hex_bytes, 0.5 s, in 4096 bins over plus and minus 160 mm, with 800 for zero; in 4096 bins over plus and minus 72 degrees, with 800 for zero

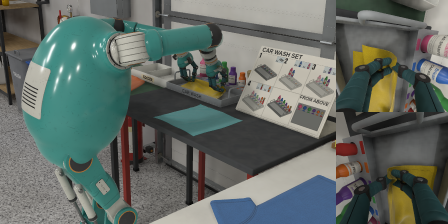R 245 616 2027, 34 90 26, -72 43 -55, 0, tips 0 -8 144, 12 6 145, -12 7 145. L 118 614 2190, 34 90 27, 71 -43 55, 0, tips 0 9 144, 12 -9 145, -12 -6 145. Base. Camera 1468, 0 34 94, 100 1 0

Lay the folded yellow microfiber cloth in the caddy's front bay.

7FA76499583E8047FFFFF8008008008008008008008008008008949987BB7F87FCFFF800800800800800800800800800800800800
